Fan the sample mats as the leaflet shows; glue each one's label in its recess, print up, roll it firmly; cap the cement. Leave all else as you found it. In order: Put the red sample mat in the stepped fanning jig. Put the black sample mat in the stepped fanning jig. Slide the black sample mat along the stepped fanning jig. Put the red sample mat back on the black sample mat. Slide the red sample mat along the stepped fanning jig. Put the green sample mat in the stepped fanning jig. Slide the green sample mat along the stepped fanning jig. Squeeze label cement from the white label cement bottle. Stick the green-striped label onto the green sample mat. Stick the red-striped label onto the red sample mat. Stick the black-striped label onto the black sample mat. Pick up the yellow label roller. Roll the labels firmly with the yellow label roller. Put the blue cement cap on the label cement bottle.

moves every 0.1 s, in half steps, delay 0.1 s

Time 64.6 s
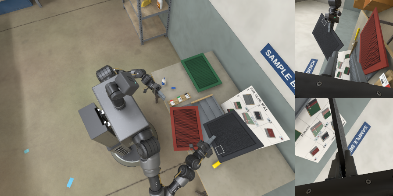C567 R603785293575500566452432555008e508796202 L525812371565500424500600501027e418821430

R507536417561540534500 L502582395500478500500
R507542419563540527500 L512588403500478502500
R504552423562538523500 L521592408500478500500
R505564427553532517500 L527594418502478500500
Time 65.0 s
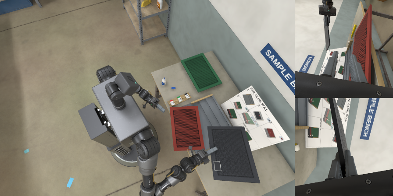C567 R604792276590501543487405529008e492805208 L525828350575500434500600501027e411829405

R502574434541524512500 L530592430502478502500
R501566449523514503500 L528574449502482502500
R499552465 L520552467500486502500
R499524484 L509528486
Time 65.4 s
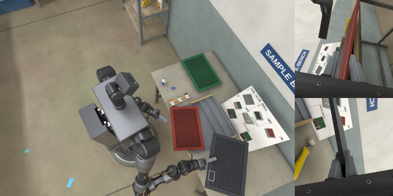C567 R605806263597501526502400499008e481812217 L531845336583501445500600501027e412831385

hold
R498494500 L500500502
hold
hold
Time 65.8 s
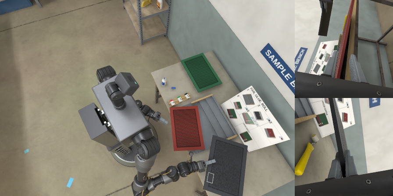C567 R605810261597502525502400499008e480812218 L532849334585501448500600501027e413831382

R500494500498500492500
hold
R498494502496500493500 L498498502
hold
